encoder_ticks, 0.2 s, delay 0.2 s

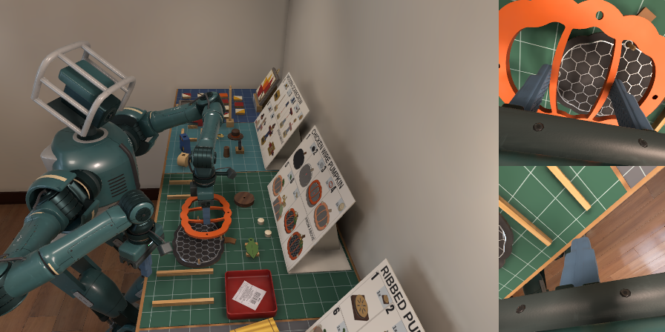R joints 122 76 -98 124 -71 105 -117, 332 -319 108, -1 -1 -100, -23 -97 1, 0. L joints 112 10 -98 95 -69 85 -80, 401 -27 72, 1 1 -100, 31 -95 -1, 71. Torso joints 255. Base. Camera 683 -907 863, -14 82 -55, 98 19 4
3436,2913,927,3456,1242,3241,712,0,3324,2163,930,3123,1260,3017,1139,71,255,0,0,2048

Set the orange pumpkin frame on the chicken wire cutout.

3436,2913,928,3456,1243,3241,713,0,3312,2039,933,3018,1265,3006,1158,61,255,0,0,2048
